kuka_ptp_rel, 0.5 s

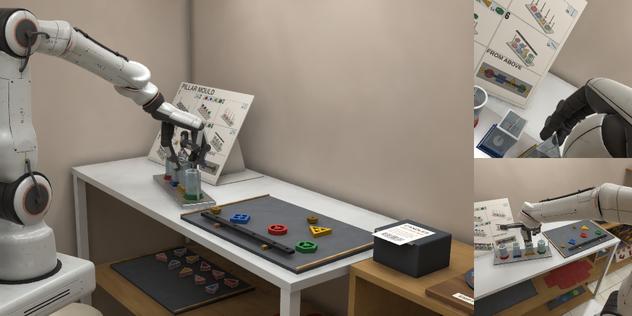R joints 0 -4 119 -53 45 53, 592 -82 895, 4 -5 -100, 78 -62 7, 23, tips 21 42 177, 34 85 178, 9 88 178, -14 61 79, -31 60 72. Torso joints 340. Base. Camera -880 -1125 1350, 84 49 -24, 51 -86 0

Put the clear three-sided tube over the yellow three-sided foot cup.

PTP_REL {A1 1.90, A2 -0.08, A3 0.64, A4 4.16, A5 -2.98, A6 -1.58}
GRIP(8.5)
